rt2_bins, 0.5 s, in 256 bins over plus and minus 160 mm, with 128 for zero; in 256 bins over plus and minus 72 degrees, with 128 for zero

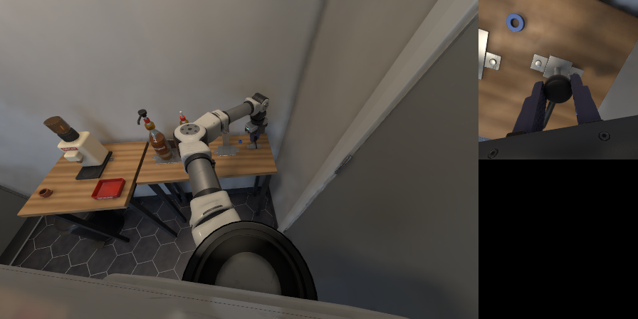R 869 -3 68, 6 1 -100, 71 -71 3, 29. Base. Camera 244 9 678, 61 7 -79, 12 -99 0

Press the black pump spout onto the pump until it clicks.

0 124 138 209 128 128 128 255 128 128 128
